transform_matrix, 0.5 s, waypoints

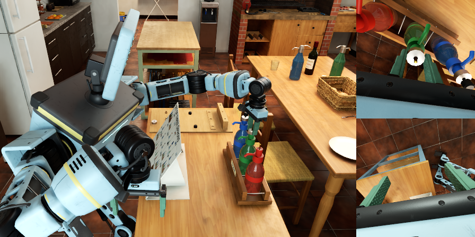R 420 -298 359, 0 -1 -100, -94 -34 0, 110. L 616 369 264, 0 0 -100, -62 78 0, 33. Base. Camera 699 -749 941, -31 80 -50, 93 37 2
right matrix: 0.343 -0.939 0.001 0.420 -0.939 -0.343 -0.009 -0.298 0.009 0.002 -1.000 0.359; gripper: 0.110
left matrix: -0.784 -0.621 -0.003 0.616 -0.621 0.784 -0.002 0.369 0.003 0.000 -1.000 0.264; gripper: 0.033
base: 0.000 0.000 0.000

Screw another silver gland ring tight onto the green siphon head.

right matrix: 0.343 -0.939 0.001 0.421 -0.939 -0.343 -0.009 -0.298 0.009 0.002 -1.000 0.359
left matrix: -0.992 0.122 0.011 0.617 0.122 0.993 -0.006 0.367 -0.011 -0.005 -1.000 0.263; gripper: 0.000
